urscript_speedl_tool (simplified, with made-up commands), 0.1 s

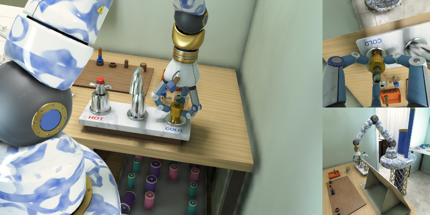R 86 445 720, 0 100 1, -64 -1 77, 38, tips 0 -27 132, 24 14 133, -23 13 132. Base. Camera 1372, 5 52 85, 100 -10 0

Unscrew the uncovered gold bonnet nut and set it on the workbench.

speedl(in_tool([0.008, 0.005, 0.003, -0.02, 0.08, 1.85]), a=5)
rq_move(201)
set_thumb([0.000, 0.019, 0.000])
set_index([-0.010, -0.010, 0.000])
set_middle([0.020, -0.010, 0.000])
set_base([0.000, 0.000, 0.00])
